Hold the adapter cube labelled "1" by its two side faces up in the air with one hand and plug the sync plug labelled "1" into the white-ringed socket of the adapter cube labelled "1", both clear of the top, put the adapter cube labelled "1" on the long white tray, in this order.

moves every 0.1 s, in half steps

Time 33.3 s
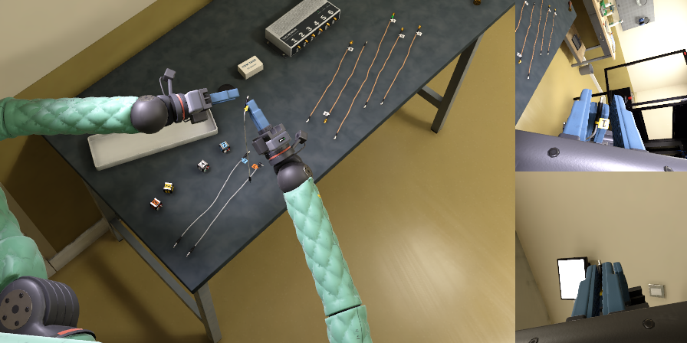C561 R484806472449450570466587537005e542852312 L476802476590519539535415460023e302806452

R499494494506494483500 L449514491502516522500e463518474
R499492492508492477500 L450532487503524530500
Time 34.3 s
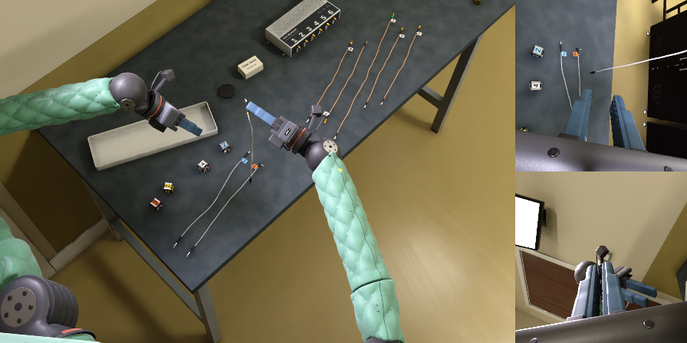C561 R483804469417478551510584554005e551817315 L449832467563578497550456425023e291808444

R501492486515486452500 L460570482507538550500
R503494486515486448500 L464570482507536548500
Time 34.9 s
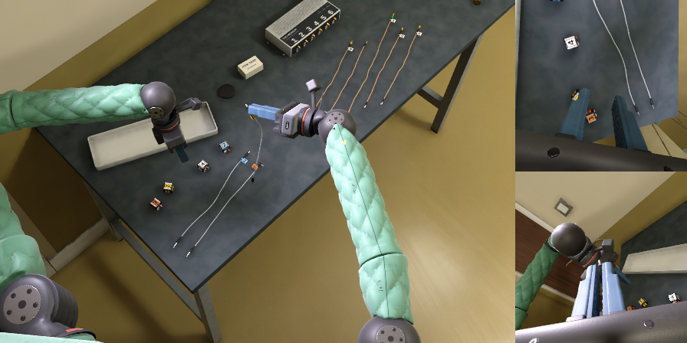C561 R485804465409521537542555572005e549790317 L438855463513598488530485406035e304804453

R507494485518484444500e466414526 L467568487509538549500
R509494487516486444500e466420522 L465566488509538547508
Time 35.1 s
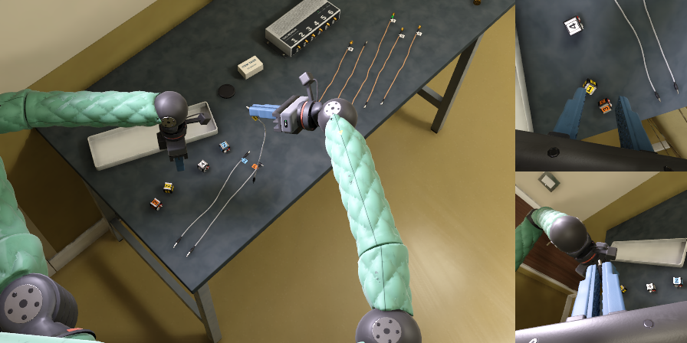C561 R486804464413537534548541578005e547780318 L435863462494599490518491402043e310803457

R511496489517486446500e466430518 L467562489509536547500
R511494489519486446500e464428518 L467562489509536547508
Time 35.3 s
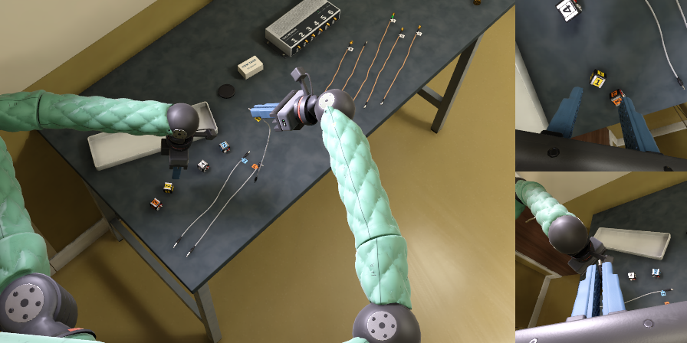C561 R487803463420551532550526583005e545771318 L431870461477597495506496400051e316803460

R511494489517486450500 L471556491508534541500
R509492489516488456500 L475548492508530537500e565502530
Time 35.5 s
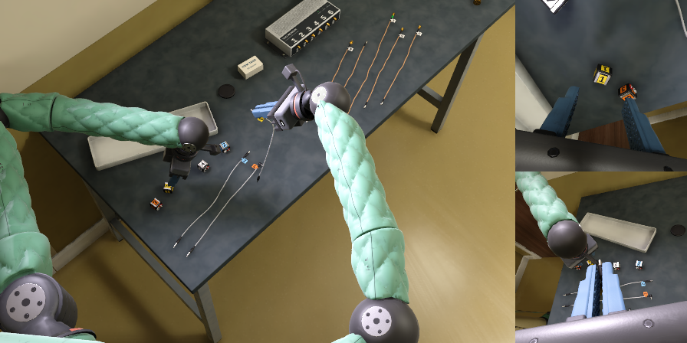C561 R489803463429562532549511586005e542762318 L428876460462593501494499400051e323804463

R507494491511492467500 L481534494507522529500e553500525
R505494493508494477500 L487522495506516519500e542502516
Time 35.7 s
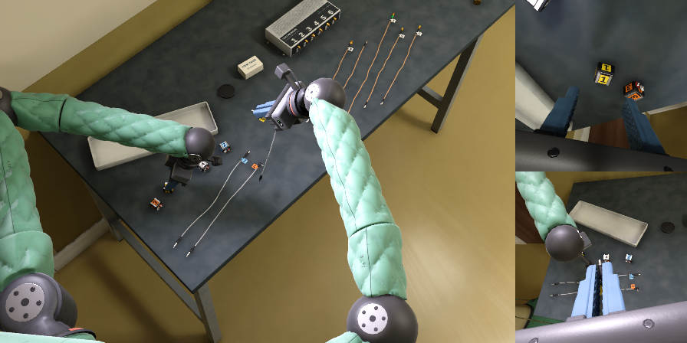C561 R489803462435569533547503588005e540756317 L426880460453588506487500401051e328803465

R504496496503496488500 L492510497503510510500e525504510
R502494496501498494500 L498502496500504504500
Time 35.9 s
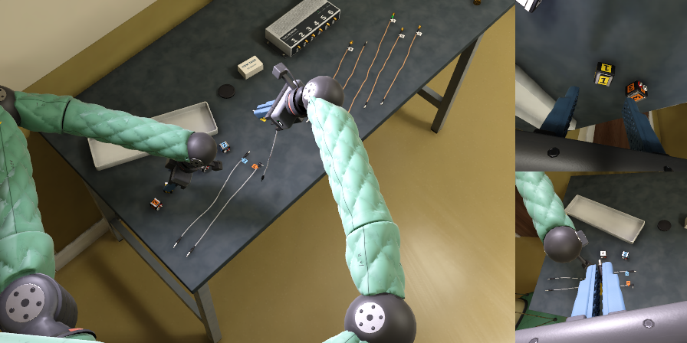C561 R490803462437571532546501589005e539754317 L425881460451587508484500401051e330804466

hold
hold
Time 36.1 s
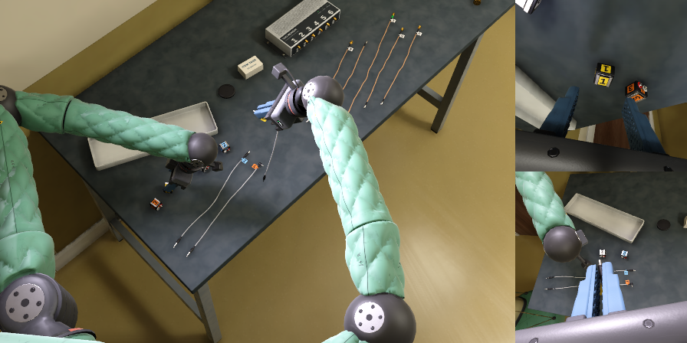C561 R490803462438571533546500589005e539754317 L426881460451587508483500401051e330804466

hold
hold
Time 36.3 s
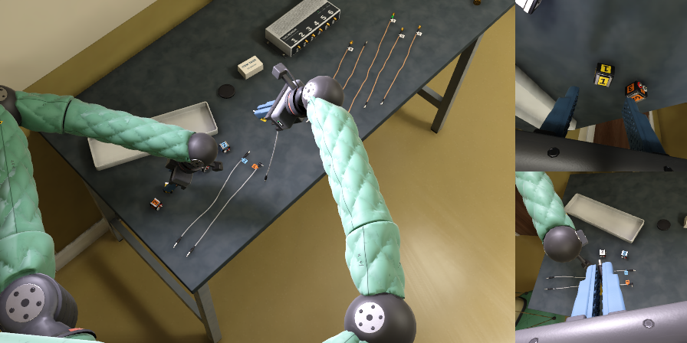C561 R490803462438571533546500589005e539754317 L426881460451587508484500401051e330804466

hold
hold
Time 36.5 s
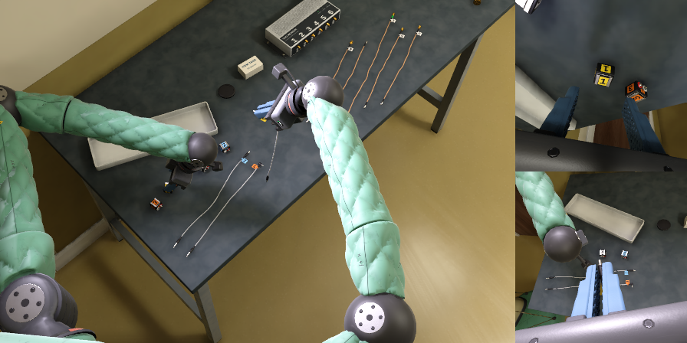C561 R490803462437571533546500589005e539754317 L426881460451587508484500401051e330804466

hold
L498502498
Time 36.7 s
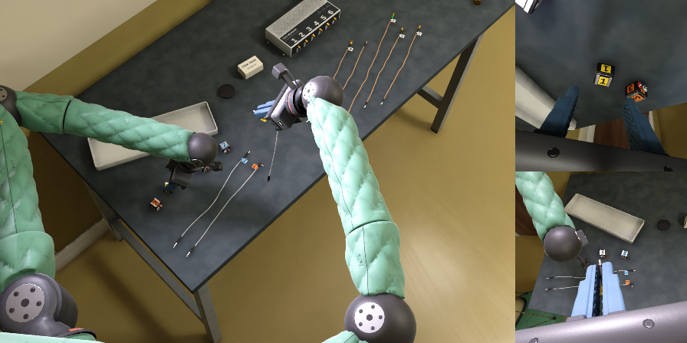C561 R490803462437571532546500589005e539754317 L426881460451587508484500401051e330804466

L496512498
L494524497
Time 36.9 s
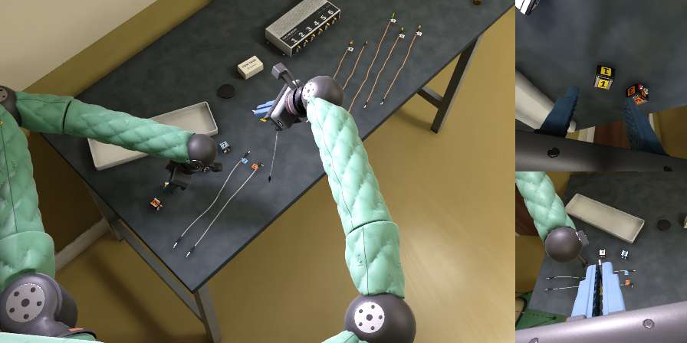C561 R490803462437571532546500589005e539754317 L425883460451587508484500401051e330804466

L492534497
L490540497
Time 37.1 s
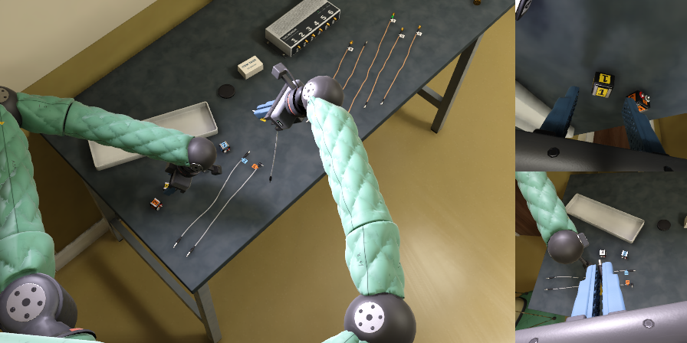C561 R490803462437571532546500589005e539754317 L424888460451587508484500401051e330805466

L492536499
L494528499502500500500
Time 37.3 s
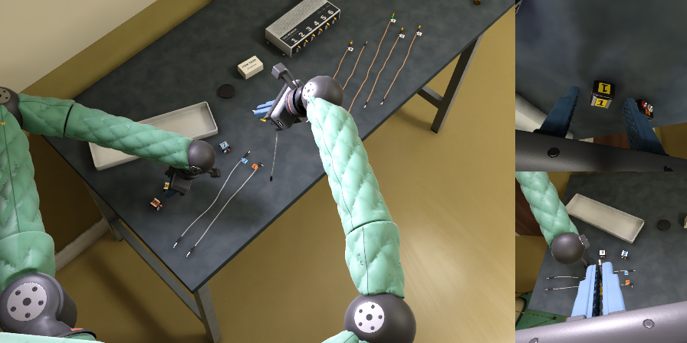C561 R490803462437571532546500589005e539754317 L423892460451587508484500401051e330806466

L496520496
L500510496
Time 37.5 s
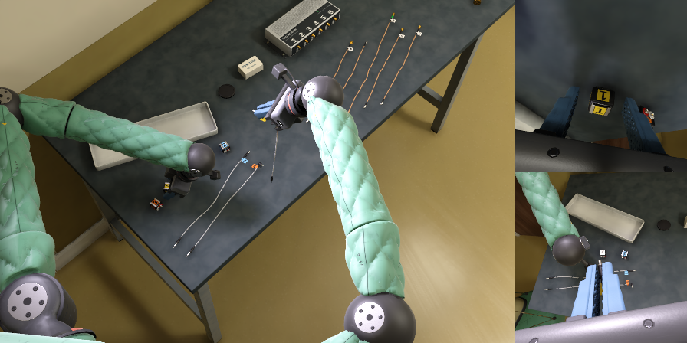C561 R490803462437571532546500589005e539754317 L423894460451587508484500401051e330806466

hold
L500498498
L500498498500500500460
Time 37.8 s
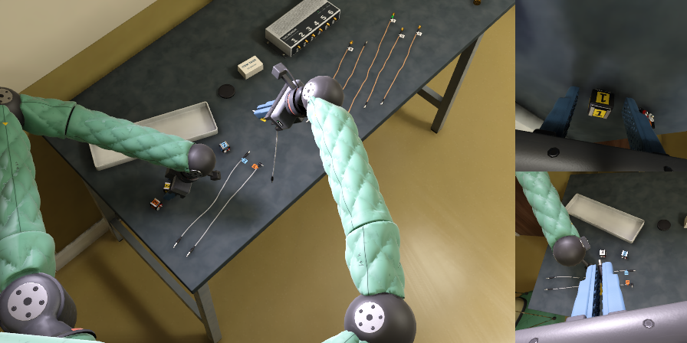C561 R490803462437571532546500589005e539754317 L423894460451587508484500401051e331806466

L500498496500500500460
L500496496500500500460
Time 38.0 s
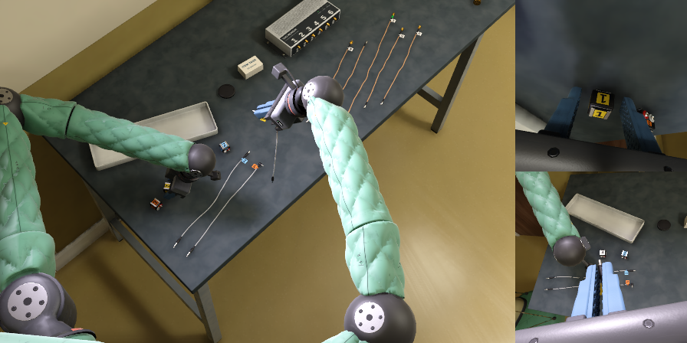C561 R490803462437571532546500589005e539754317 L423895460451587508484500401035e331806466

L498496498500500500465
hold
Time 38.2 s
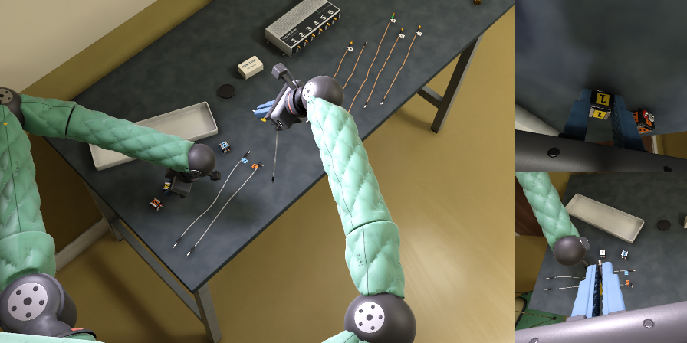C561 R490803462437571532546500589005e539754317 L423895460451587508484500401024e331806466

hold
hold
hold
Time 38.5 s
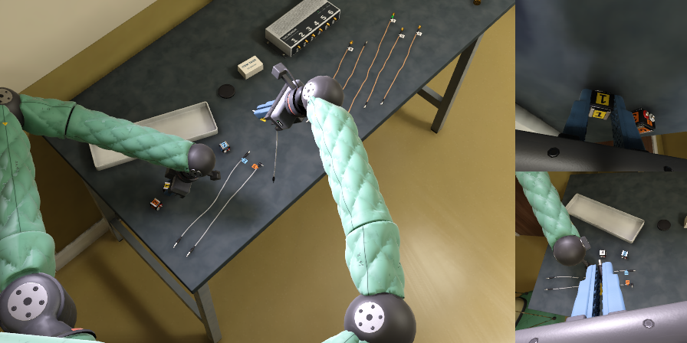C561 R490803462437571532546500589005e539754317 L423895460451587508484500401024e331806466

hold
hold
hold
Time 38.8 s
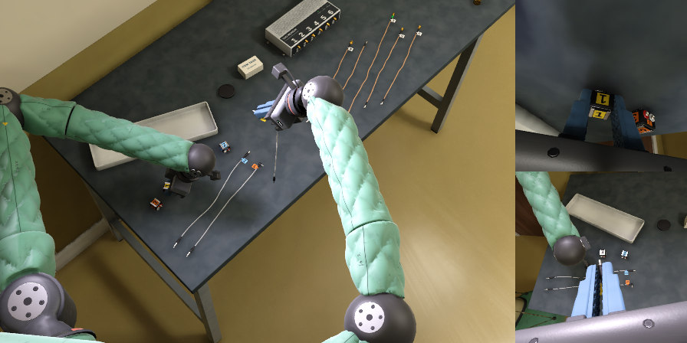C561 R490803462437571532546500589005e539754317 L423895460451587508484500401024e331806466

L500488496
L500480496
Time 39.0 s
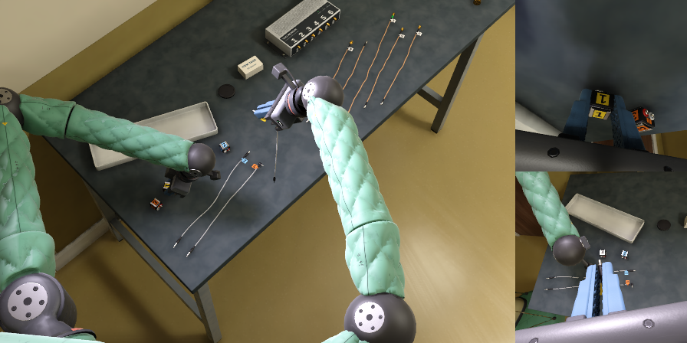C561 R490803462437571532546500589005e539754317 L423893460451587508484500401024e331806466

L502468498500496500500
R498496496 L502456498500492500500
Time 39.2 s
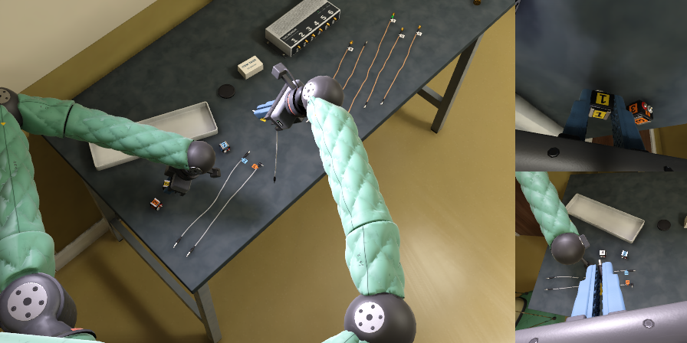C561 R490803462437571532546500589005e539754317 L423890460451587507486500401024e330806466

L506446499500484500500
R496498498 L510440501500474500500
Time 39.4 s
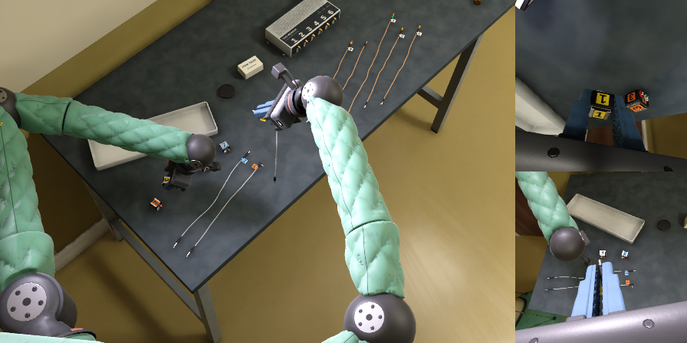C561 R490803462437571532546500589005e539754317 L424886460451587505490500400024e329805466

R496498498 L516438502500462502500
R496498498 L520438502500454502500e517488508
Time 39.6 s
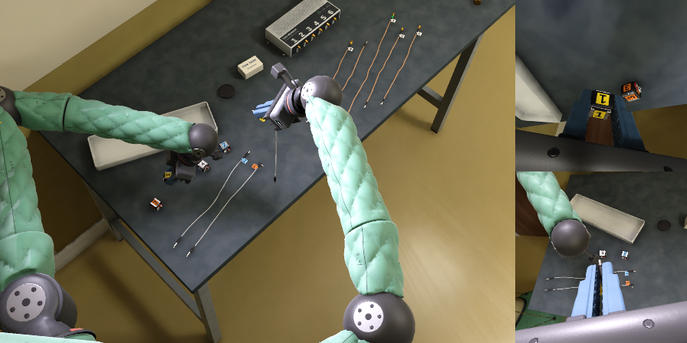C561 R489803462437571533546500589005e539754317 L426878461450587496508500400024e330804466

R496496498 L522440504500448500500e517488508
R494496499 L524438504500444500500e515490505
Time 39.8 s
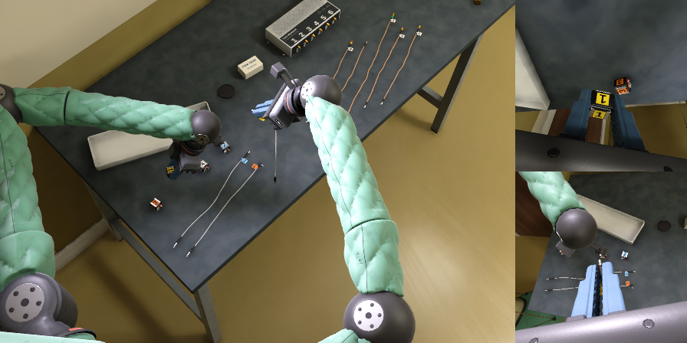C561 R489803463437571532546500589005e539754318 L429872461452587487527500404024e330803466

R492496499 L524442504500444500500e512494503
L526440503500442500500e512492503
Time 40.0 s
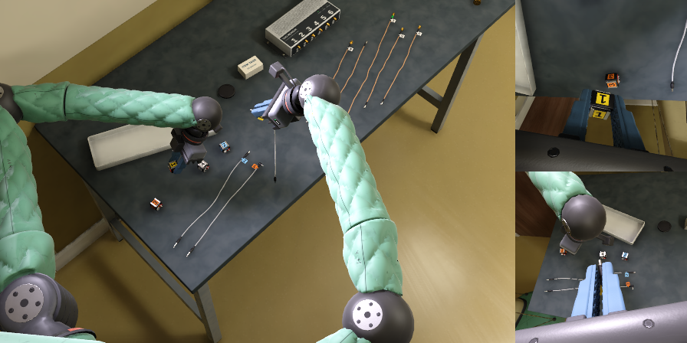C561 R488803463437571532546500589005e538754318 L431867462455587479542500409024e330802466

R494496497 L526442503500444500500e510492503
R494496499 L529440505500444500500e508492503
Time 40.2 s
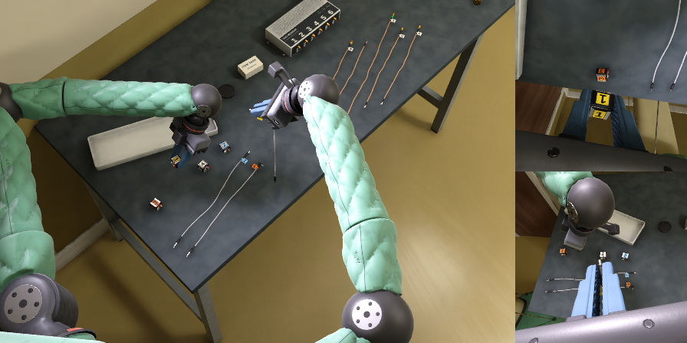C561 R488803463437571532546500589005e538754318 L434862463460587470560500420024e330801466

R494498499 L529438505500442500500e506492501
R496498498500502500500 L529440507500442500500
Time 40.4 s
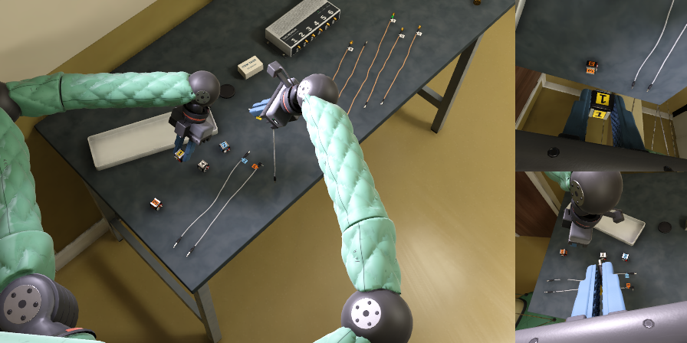C561 R487803463437571532546500589005e538754318 L438854464469587461579500439024e330800466

R494498499 L529440507500442500500
L531440507500442500500
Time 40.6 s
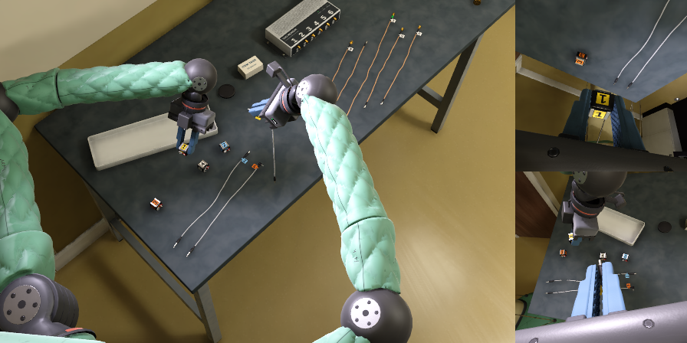C561 R487803464438571533547500588005e538754318 L440849465476587456588501453024e329799465

R494496499 L531442507500444500500
R496496498 L531440507500444500500
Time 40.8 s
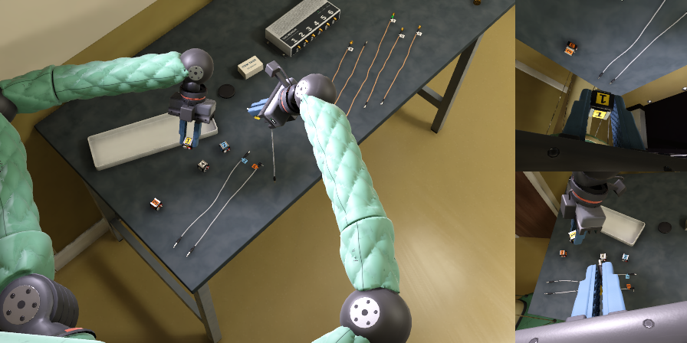C561 R486803464438571533547500588005e537754319 L444842466488586451597501477024e328799465

R494496499 L531440509500442498500
R496496498 L531440509500442498500
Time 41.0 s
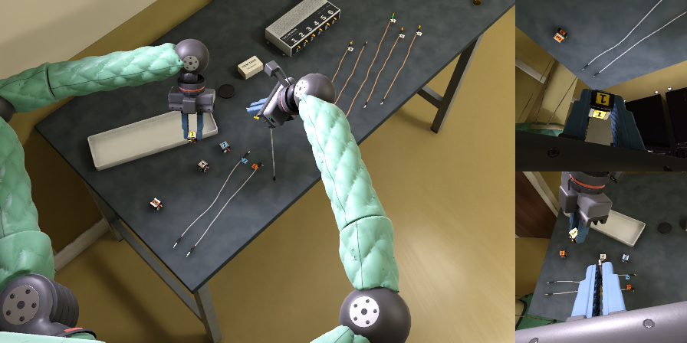C561 R486803464438571533547500588005e537754319 L448836467499587450600500498024e326799465

R494496499 L531440511500442500500
R494496499 L531440511500442500500
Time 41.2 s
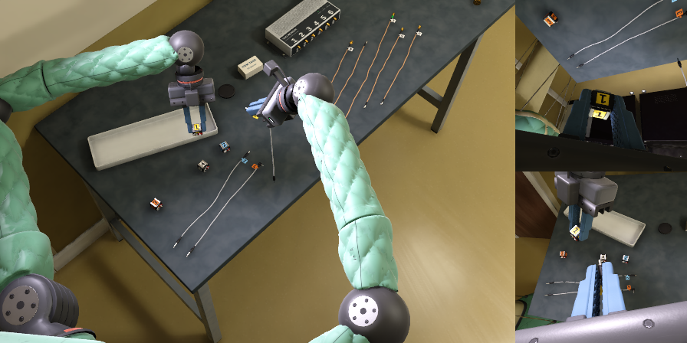C561 R485803465438571533547500588005e537754319 L451830469509586451598501519024e325798464

R494496499 L531440513500442500500
R496496498 L529440513502444498500
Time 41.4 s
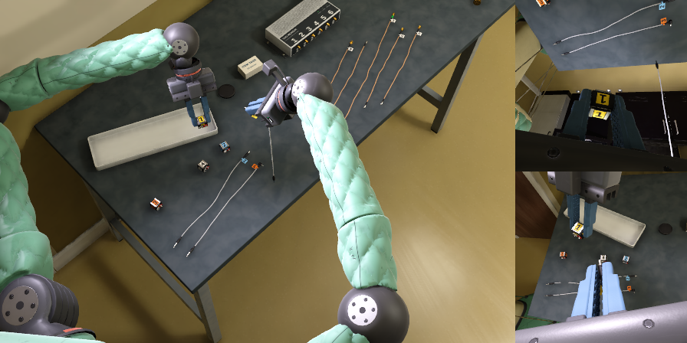C561 R484803465438571533547500588005e537754320 L454824471519586454592501539024e324798463

R496496498 L529440513502444500500
R494498499 L529440513500444500500
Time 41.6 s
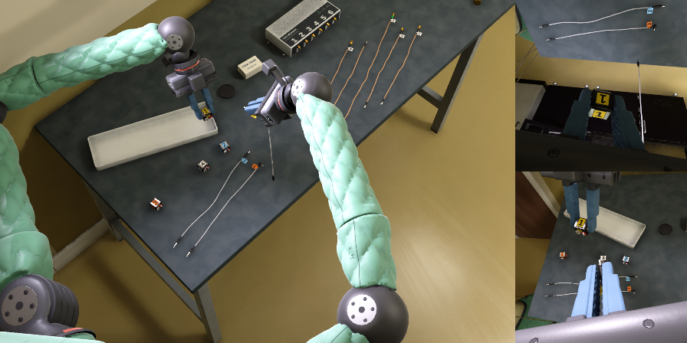C561 R484803465438571533547500588005e536754320 L458818472528587459582501557024e323798463

R494498499 L529442513500446498500
R492498499 L527444513500446498500
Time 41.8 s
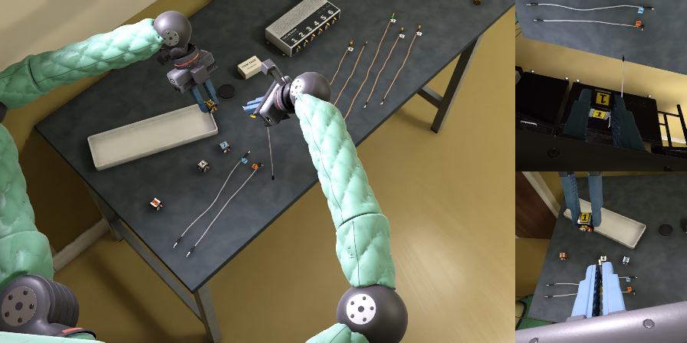C561 R484803465438571533547500588005e536754320 L460814474534587463572501569024e323797463

R486496503 L523450512500452500500e508488501
R479496506 L519458510500462500500e510484503
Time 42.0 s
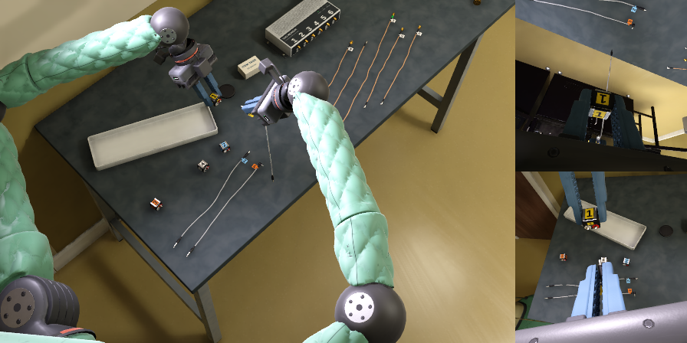C561 R482803466438571533547500588005e535754321 L463808476541587471556501583024e323796463

R471496511 L513468505502474500500e511492505
R465496514 L508480501502484500500e513496505
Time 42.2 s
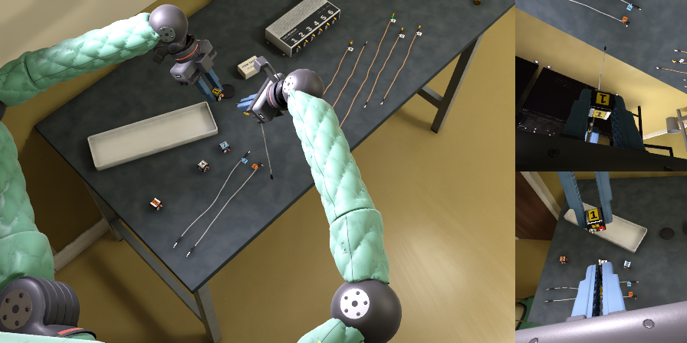C561 R479803468438571533547500588005e534754323 L464805477544587476548500588024e323795463

R465498514 L504490500500492500500
R469498511502502502500
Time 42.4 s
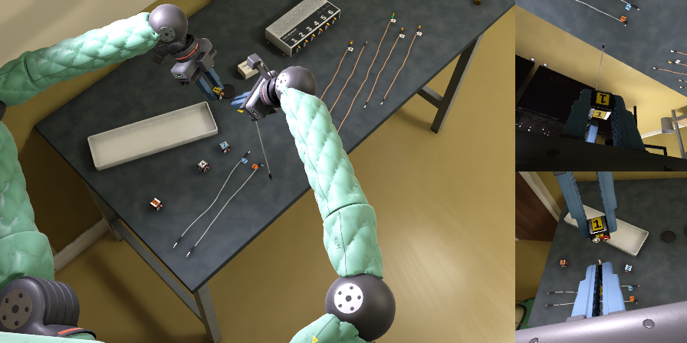C561 R475803470438571533547500588005e532754325 L465804477544587476547501589024e323795463

R477496508
R486494503
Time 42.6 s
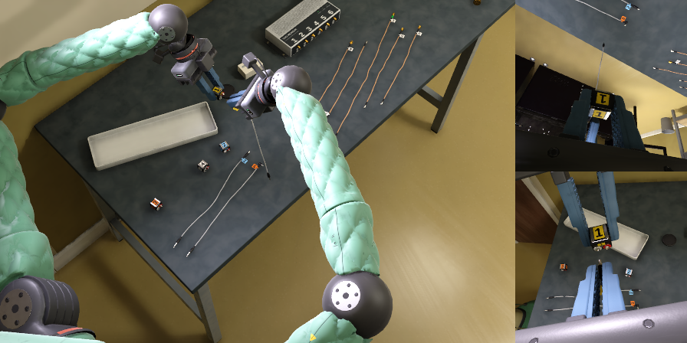C561 R473803471437570534548500588005e531754326 L465804477544587476547501588024e323795463

hold
R498496496
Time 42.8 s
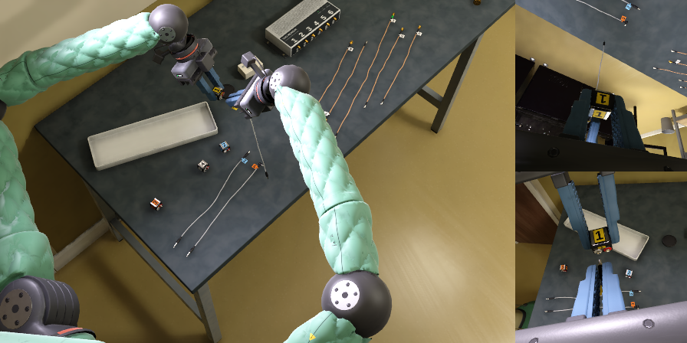C561 R473803471437570534548500588005e530754326 L465804477544587476547501588024e323795463

hold
hold
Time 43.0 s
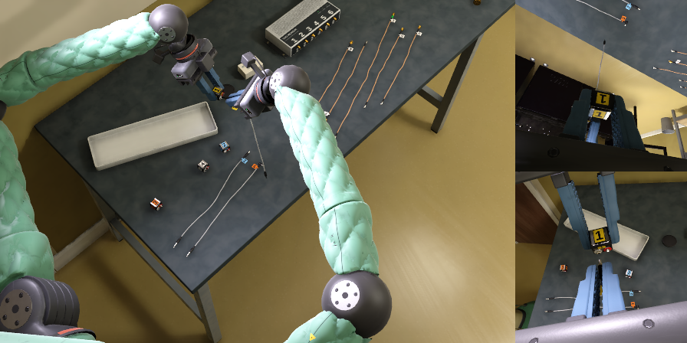C561 R473803471437570534548500588005e530754326 L465804477544587476547501588024e323795463

hold
hold
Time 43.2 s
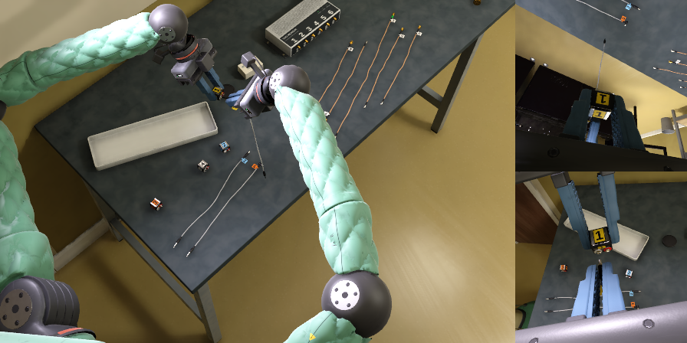C561 R473803471437570534548500588005e530754326 L465804477544587476547501588024e323795463

hold
hold
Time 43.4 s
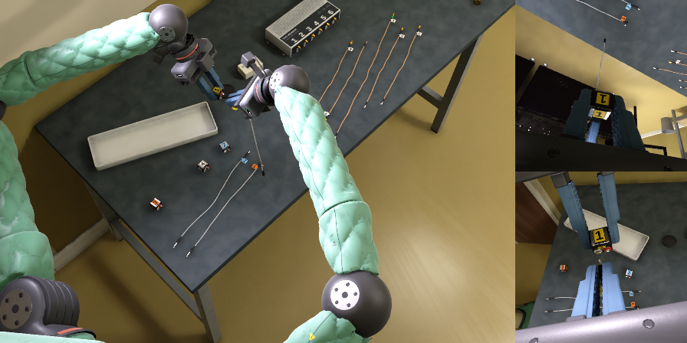C561 R473803471437570534548500588005e530754326 L465804477544587476547501588024e323795463

R496496498
R492498499
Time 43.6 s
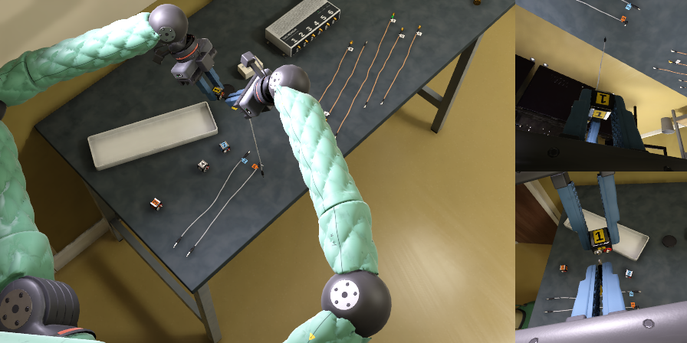C561 R472803471437570534548500588005e530754327 L465804477544587476547501588024e323795463

R490498501
R490498501
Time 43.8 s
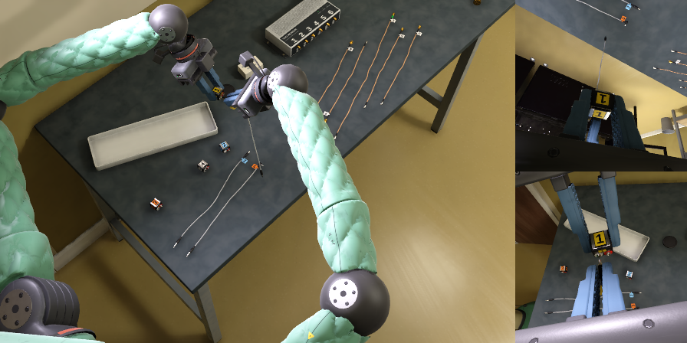C561 R471803472437570534548500588005e530754327 L465804477544587476547501588024e323795463

R490496501
R490496499
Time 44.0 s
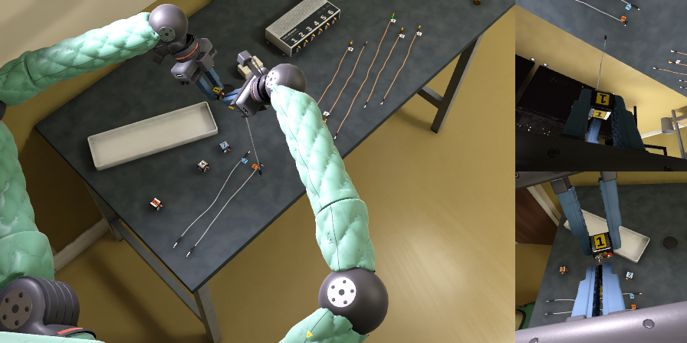C561 R470803472437570534548500588005e529754328 L465804477544587476547501588024e323795463

R490496501
R490496501500500500500
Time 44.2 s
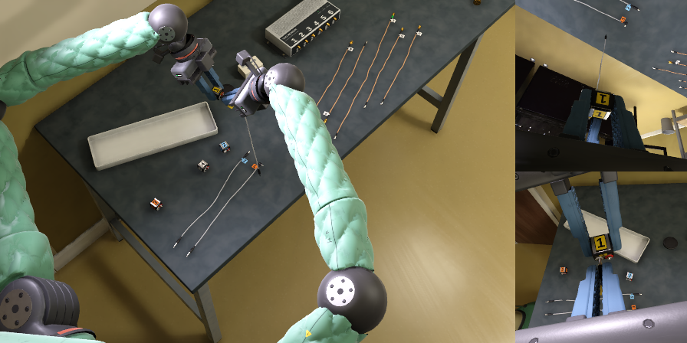C561 R470803473438571534548500588005e529754328 L464804477544587476547501588024e323795463

R488496501 L501496494
R486496501
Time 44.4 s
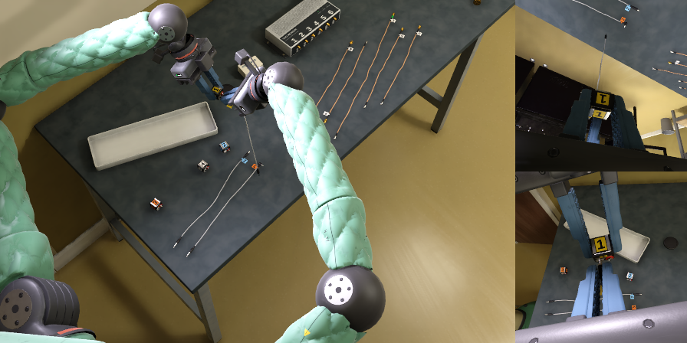C561 R469803473438571533548500588005e528754329 L464804477544587476547501588024e323795463

hold
hold
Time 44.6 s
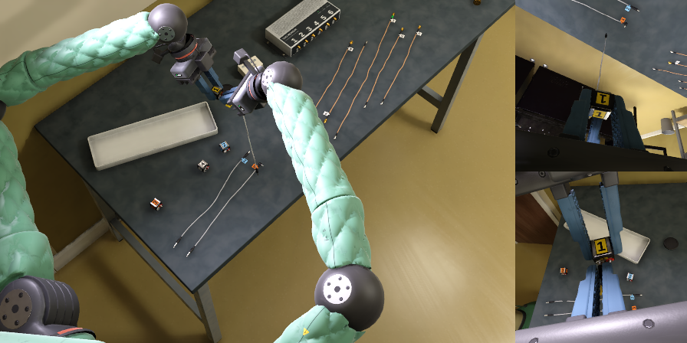C561 R469803473438571533548500588005e528754329 L464804477544587476547501588024e323795463

hold
R500496496
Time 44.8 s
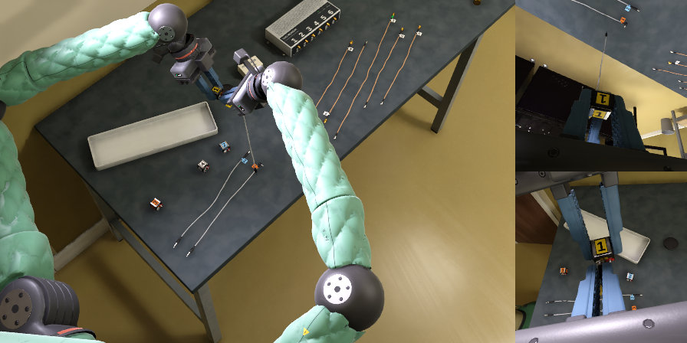C561 R469803473438571533548500588005e528754329 L464804477544587476547501588024e323795463

R503498494
R503498494
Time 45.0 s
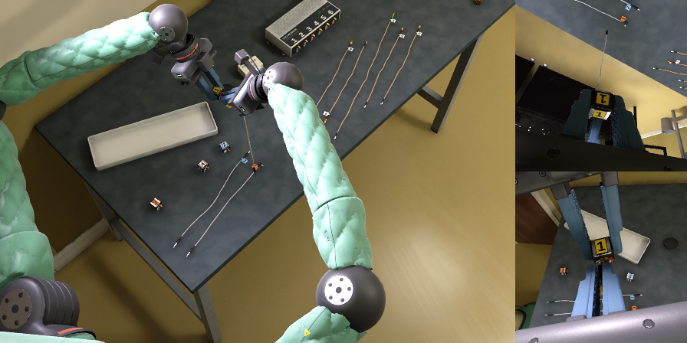C561 R469803473437570534547500588005e528754329 L465805477544587476547501588024e323795463

hold
R502496496
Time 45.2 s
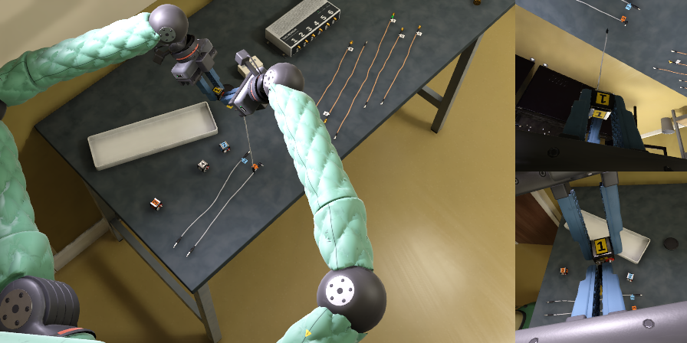C561 R469803473437570534547500588005e528754328 L465805477544587476547501588024e323795463

hold
hold
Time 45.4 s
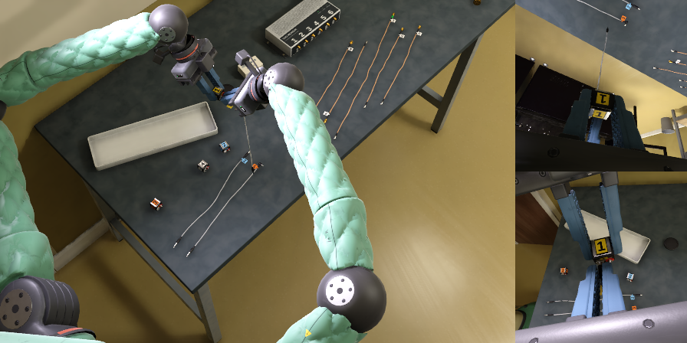C561 R469803473437570534547500588005e528754328 L465805477544586476547501588024e323795463

hold
hold
